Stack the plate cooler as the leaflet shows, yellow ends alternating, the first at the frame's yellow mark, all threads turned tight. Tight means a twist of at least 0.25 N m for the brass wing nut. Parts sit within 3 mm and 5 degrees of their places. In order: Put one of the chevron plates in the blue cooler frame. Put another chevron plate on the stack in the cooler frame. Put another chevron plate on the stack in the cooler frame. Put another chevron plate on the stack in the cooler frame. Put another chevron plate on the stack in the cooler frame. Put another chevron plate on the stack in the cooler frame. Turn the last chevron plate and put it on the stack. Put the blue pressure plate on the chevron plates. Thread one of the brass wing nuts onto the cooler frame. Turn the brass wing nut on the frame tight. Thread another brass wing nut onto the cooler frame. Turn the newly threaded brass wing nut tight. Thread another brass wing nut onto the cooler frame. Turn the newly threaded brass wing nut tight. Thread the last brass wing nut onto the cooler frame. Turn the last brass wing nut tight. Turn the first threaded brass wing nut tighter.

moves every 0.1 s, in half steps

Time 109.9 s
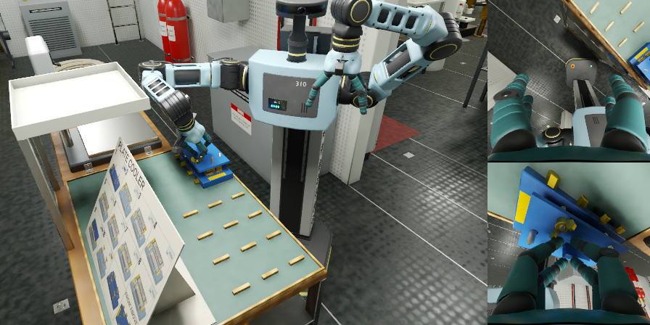C534 R467648491519589541409500542008t518485633i519510631m481510632r481491631e425603539 L562590451500600500406500534112t519566631i519434631m481434631r481566631e629558479

R494486502t501493500m500506499r500494500
R494478502
R496472501496498501500t500499499m500502500r500498500
R490464503478492509500t500503499
R480458509458480518500t500505499
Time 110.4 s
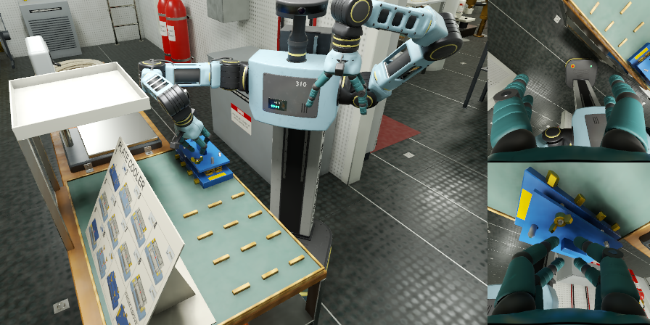C534 R465644491517591538409500541019t519479632i519515631m481515631r481485631e425602540 L562590451500600500406500534112t519566631i519434631m481434631r481566631e629558479

R464460514435462521500t500505499
R446470515428446519500
R428484513447434511500
R421496509473434507500
R441502505490452503500
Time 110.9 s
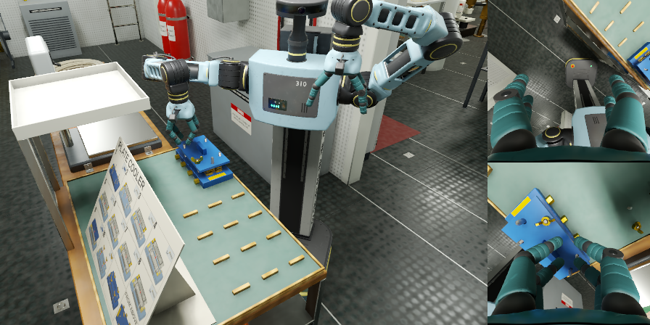C534 R453638493500600501400500504014t519484631i519515631m481515631r481485631e423603560 L562590451500600500406500534112t519566631i519434631m481434631r481566631e629558479

R469504502t500501500
hold
hold
hold
hold
